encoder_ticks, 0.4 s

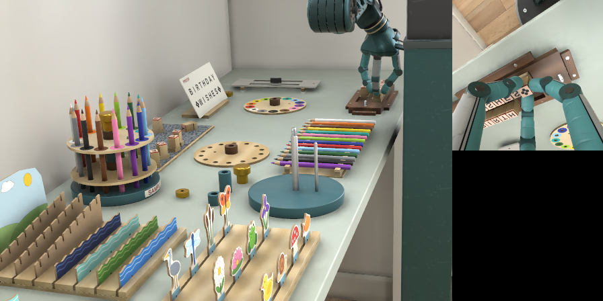R joints 93 -19 114 -31 -73 -115, 22 -232 49, 7 -6 -100, 89 46 3, 13, tips 0 -17 152, 10 6 151, -15 9 152. Torso joints 812. Base. Camera -179 1640 515, 30 -90 -31, -95 -29 -6
3109,1834,3347,1690,1217,735,13,0,-17,152,10,6,151,-15,9,152,812,0,0,2048

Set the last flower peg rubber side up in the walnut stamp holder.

3068,1835,3332,1644,1205,775,0,0,-7,147,4,3,148,-1,4,145,812,0,0,2048
